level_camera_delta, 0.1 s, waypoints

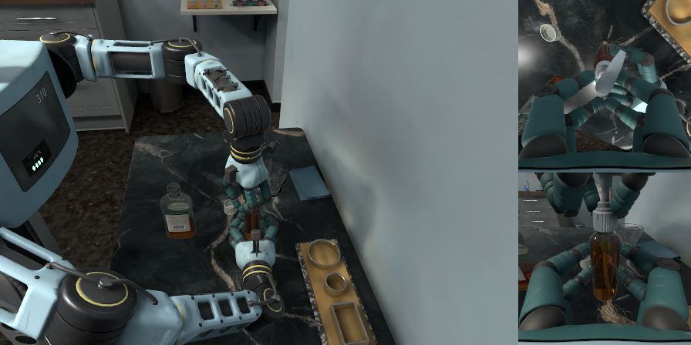R 2 617 539, -8 4 100, 100 -3 8, 29, tips 19 -22 130, 19 24 131, -19 23 131, -19 -22 130. L -12 547 531, 0 100 2, 70 1 -72, 22, tips 18 19 130, 19 -20 131, -19 -8 126, -19 7 126. Base. Camera 717, 2 65 76, 100 -3 0

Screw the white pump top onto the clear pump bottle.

R500499501501501500485t500530485i500456473m500457473r500542474 L499480500500500500511t500509500i500492500m500488502r500513502 B500500500
